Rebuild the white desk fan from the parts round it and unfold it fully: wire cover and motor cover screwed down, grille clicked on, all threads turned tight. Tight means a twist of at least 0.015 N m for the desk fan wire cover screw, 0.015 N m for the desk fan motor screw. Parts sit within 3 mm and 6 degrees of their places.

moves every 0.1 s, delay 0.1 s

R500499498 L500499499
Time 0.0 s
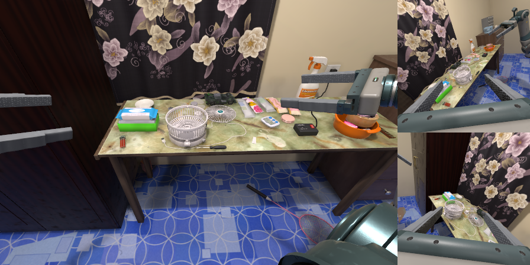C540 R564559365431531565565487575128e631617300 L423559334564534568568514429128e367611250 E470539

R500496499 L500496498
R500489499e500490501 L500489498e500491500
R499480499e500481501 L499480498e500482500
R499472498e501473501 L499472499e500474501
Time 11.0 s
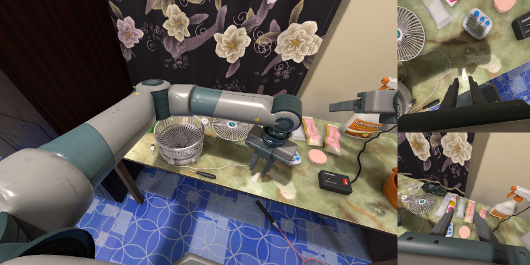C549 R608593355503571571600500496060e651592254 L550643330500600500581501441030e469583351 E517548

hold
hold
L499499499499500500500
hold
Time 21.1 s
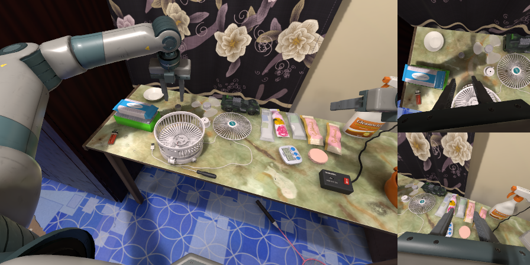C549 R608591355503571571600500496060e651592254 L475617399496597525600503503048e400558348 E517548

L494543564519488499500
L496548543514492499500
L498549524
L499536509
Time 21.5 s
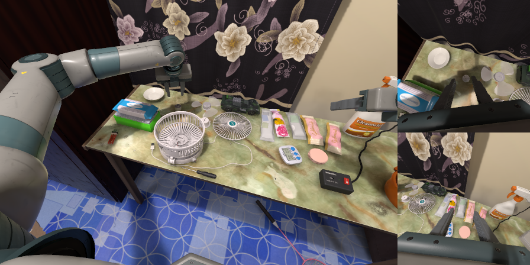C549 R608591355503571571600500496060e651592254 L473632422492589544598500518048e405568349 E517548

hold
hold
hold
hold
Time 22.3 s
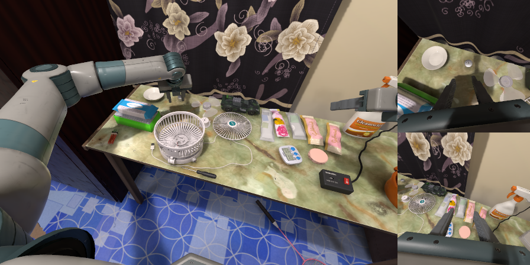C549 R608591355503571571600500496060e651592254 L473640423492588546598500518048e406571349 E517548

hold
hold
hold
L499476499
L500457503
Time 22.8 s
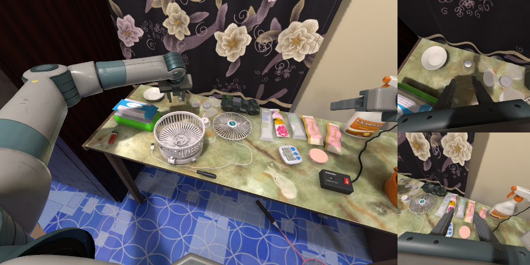C549 R608591355503571571600500496060e651592254 L473640423492588546598500518048e406570349 E517548

L502458521
L506477541
L507500553e541497514
L507514553
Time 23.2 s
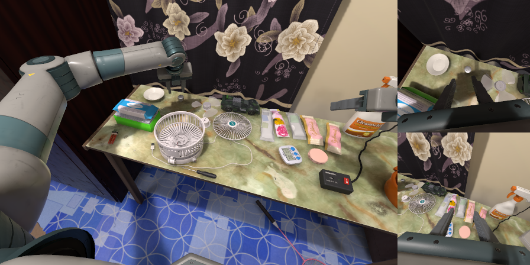C549 R608591355503571571600500496060e652592254 L474629429492588546598499518048e409566351 E517548

L505526537
L502532518
L500527505
hold
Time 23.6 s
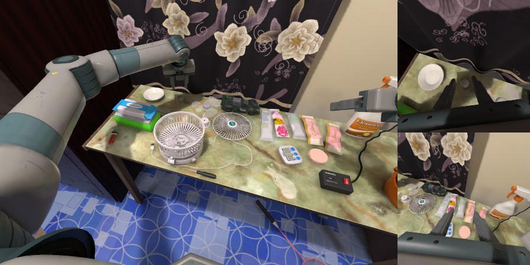C549 R608592354503571571600500496060e651592254 L476636443492589545598500519048e419568353 E517548

hold
hold
hold
hold
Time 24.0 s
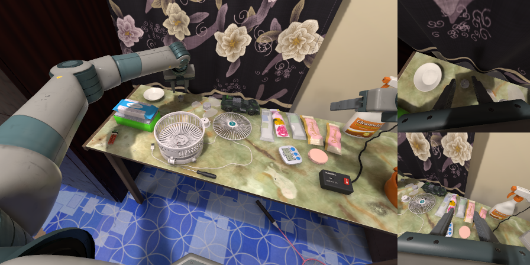C549 R608592354503571571600500496060e651592254 L476640443492588546598500518048e420571353 E517548

L500511500
L500522501501499501500
L501527501
L500522500
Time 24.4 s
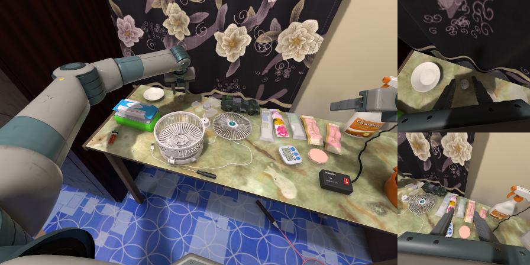C549 R608592355503571571600500496060e651592254 L476644444491588546598500519048e421572353 E517548

L499515499500500500500
L499509499
L500506499
L500505499
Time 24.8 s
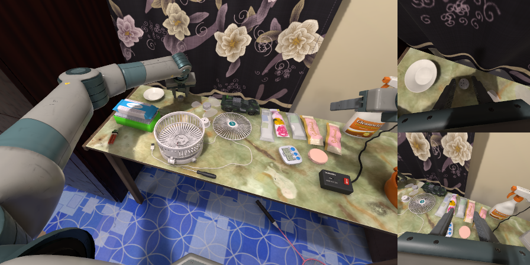C549 R608592354503571571600500496060e651592254 L476649444491588546598500519048e422575353 E517548

hold
hold
hold
hold
L500499499500500500492
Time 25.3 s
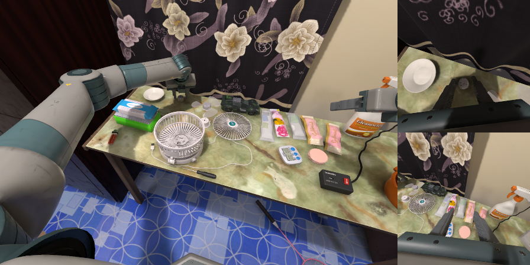C549 R608592355503571571600500496060e651592254 L476651444491588546598500519048e423576353 E517548

hold
L499499499500500500492
hold
L499498499500500500492
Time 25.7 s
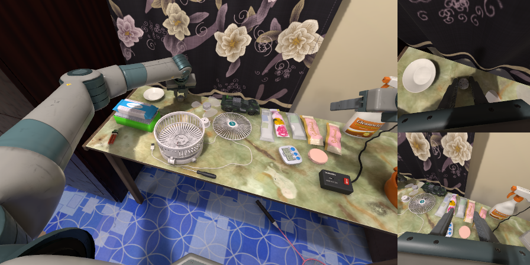C549 R608592355503571571600500496060e651592254 L476651444491588546598500519035e422576353 E517548

hold
L500498499500500500492
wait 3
L500476496
L501453491500499500500
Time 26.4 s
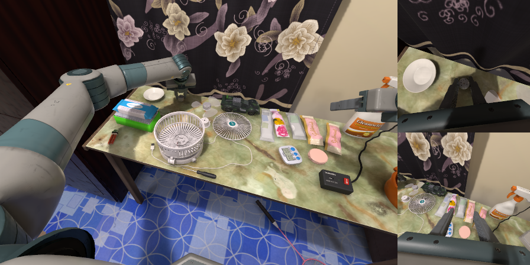C549 R608592354503571571600500496060e651592254 L476651444491588546598500519031e423576353 E517548

L503441476500497500500
L504444459500495500500
L506453445500494500500
L507458438500493500500e481482497
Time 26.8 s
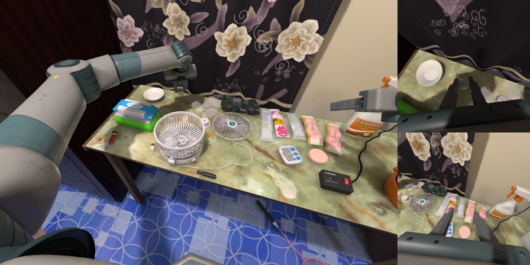C549 R608592354503571571600500496060e651592254 L477635438490588546598500521031e417569353 E517548

L508465433499492500500e487485498
L509471430499491500500e492487499
L509477428499491500500e497491500
L509480426499491501500
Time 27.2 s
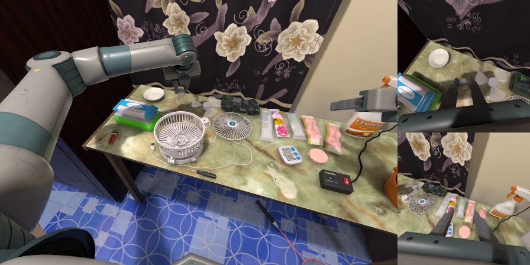C549 R608592355503571571600500496060e651592254 L480623417486588546596500529031e411564352 E517548

L509483426499491501500
L510484425499491501500e512483505
L510487425499491500500e515469506
Re499500501 L510490424499491500500e521456507
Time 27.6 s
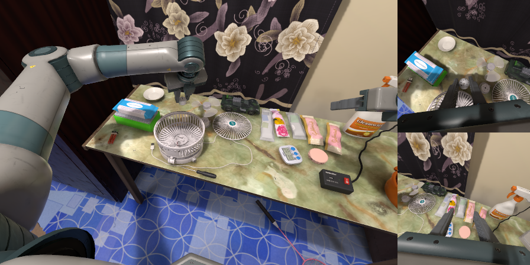C549 R608591355503571571600500496060e651592254 L483617393482588544592500538031e411561352 E517548

L509498424499491500500e528454506
L509506425498491500500e535454506
L508515431498491501500e541462506
L506519441498492500500e539477505
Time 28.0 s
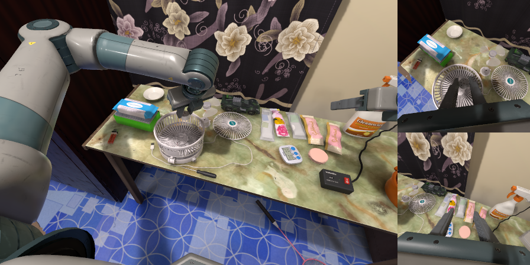C549 R608591355503571571600500496060e651591254 L487615369478588543588499547031e419546354 E517548

L503516459
L501509478499497500500
hold
hold
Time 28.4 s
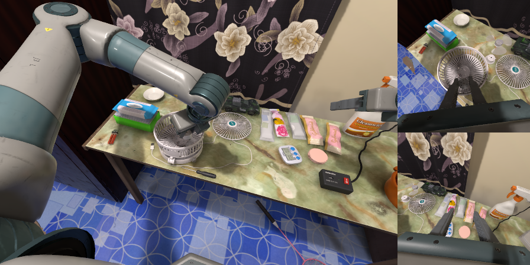C549 R608592355503571571600500496060e651592254 L489620354475588540585500553031e428541356 E517548

hold
hold
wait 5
L491510513
L483521527
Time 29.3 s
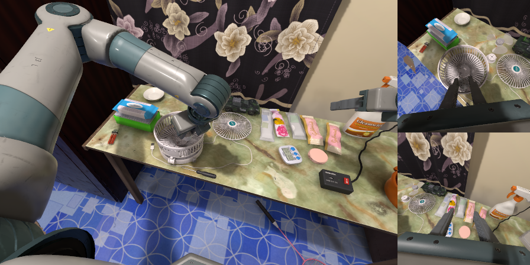C549 R608591355503571571600500496060e651592254 L489621354475588540585500553031e429541356 E517548

L476528537
L476528537
L483524526
L491520513
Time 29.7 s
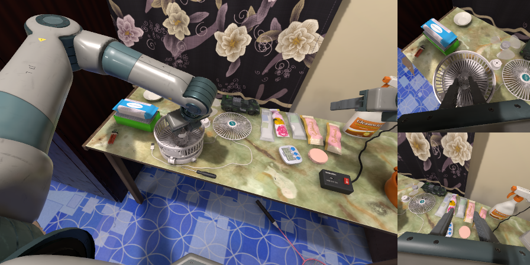C549 R608591355503571571600500496060e651592254 L482629365474588539584501554031e421546355 E517548

L497516503501501500500
L499511500
L499508499e502502501
Re499501501 L499505499e501501500
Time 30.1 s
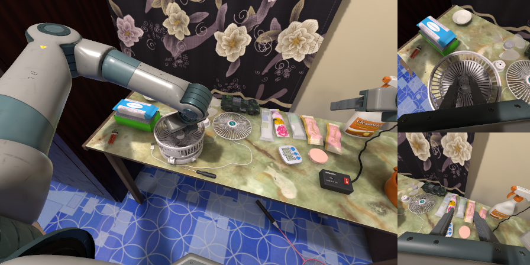C549 R608592355503571571600500496060e651592254 L481636367475588540585500553031e418551354 E517548

L500503499
hold
hold
hold
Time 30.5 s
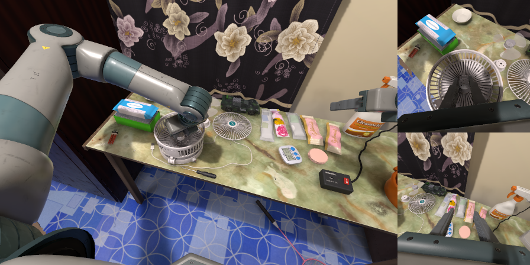C549 R608592355503571571600500496060e651592254 L481636367475588540585500553031e419551355 E517548

L499499499
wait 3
L499500499
L499501500
L499503500
L499503500
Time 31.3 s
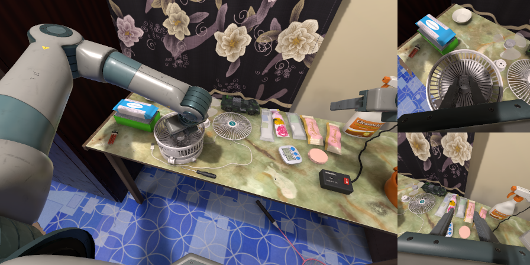C549 R608592355503571571600500496060e651592254 L481637367475588540585500553031e418551355 E517548

L499504499
L499503499
hold
hold
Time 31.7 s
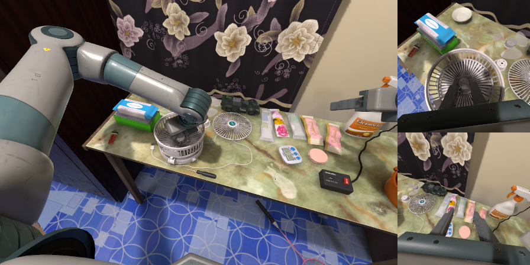C549 R608592355503571571600500496060e651592254 L481638367475588540585500553031e418552355 E517548

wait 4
L499500500
hold
hold
L499503500
L499507499
L499510499
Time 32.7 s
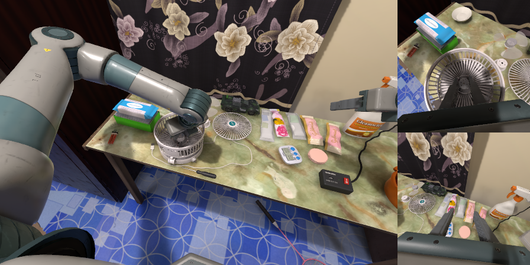C549 R608592355503571571600500496060e651592254 L481639367475588540585500553031e418552355 E517548

L498513500
L498516500
L498519499
L498519499
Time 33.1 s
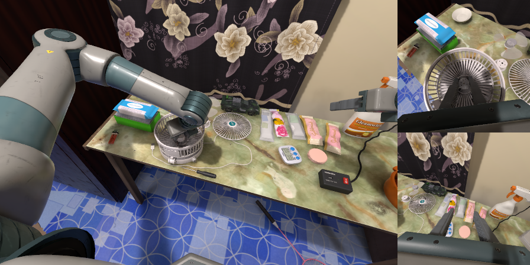C549 R608592355503571571600500496060e651592255 L481639368474587541585500553031e419553356 E517548

hold
hold
hold
hold
L498510499
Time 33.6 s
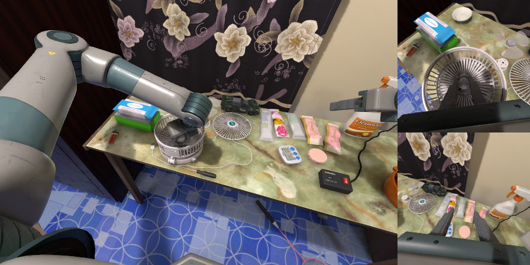C549 R608592355503571571600500496060e651592255 L481640368474587541585500553031e419554356 E517548

L498507499
L498504499
L499502499
L499501499
hold
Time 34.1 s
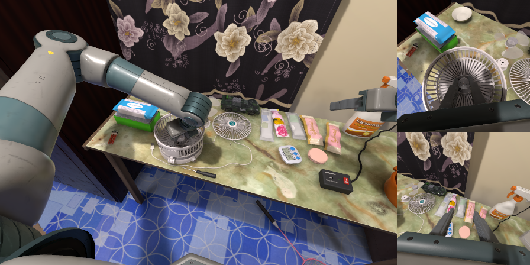C549 R608592355503571571600500496060e651592255 L481640367474587541585500553031e419554355 E517548

hold
L499501499499500499514
hold
hold
